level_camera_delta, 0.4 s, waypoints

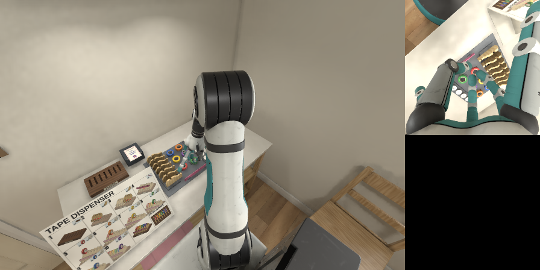R -52 660 536, -19 97 -17, -68 0 74, 16, tips 0 -16 147, 112 -36 130, 9 13 146, -10 13 146, -112 -36 130. Base. Camera 1671, 0 68 74, 100 0 0

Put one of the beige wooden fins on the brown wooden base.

R500566500500500500501i501500499m500500500r500500500l499500499
